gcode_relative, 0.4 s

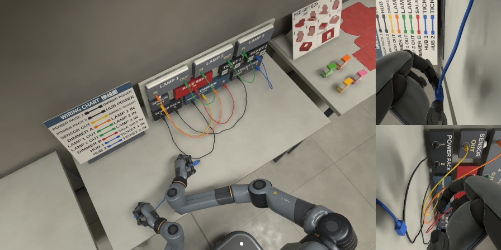R 613 -65 75, 0 -81 -59, 96 -17 22, 16, tips 17 24 108, 26 69 109, 6 44 75, -13 40 67. L 569 275 56, 39 71 -59, -92 32 -22, 4, tips 16 -32 107, 25 -60 110, 6 -45 63, -14 -43 57. Base. Camera 323 172 1279, 34 -26 -90, -60 -80 0

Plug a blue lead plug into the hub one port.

T1 G91 G1 X4.2 Y-34.2 Z-39.3 A0.3 B-0.2 C-2.2 S16.2
T2 G91 G1 X0.0 Y0.0 Z0.0 A0.0 B0.0 C0.0 S0.0
